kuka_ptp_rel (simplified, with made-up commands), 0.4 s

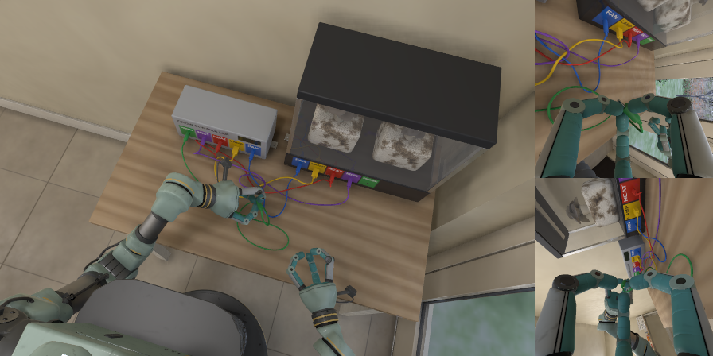R joints -31 44 -3 129 28 -5 -125, 391 -250 147, 88 46 -13, -41 59 -70, 20, tips 0 -18 133, 16 9 132, -15 9 133. L joints 22 0 -26 109 70 -97 -167, 483 -95 144, 31 -75 -58, 40 -45 80, 7, tips 0 15 132, 8 -5 131, -8 -7 131. Torso joints 434. Base. Camera 184 -168 1101, 36 7 -93, 28 -96 4

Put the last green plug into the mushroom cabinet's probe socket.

R: PTP_REL {A1 1.50, A2 -1.96, A3 -0.48, A4 1.94, A5 0.34, A6 -4.09, A7 0.80}
R: GRIP(20.3)
L: PTP_REL {A1 10.31, A2 10.70, A3 -26.33, A4 -6.98, A5 -9.72, A6 38.89, A7 -3.20}
L: GRIP(0.0)
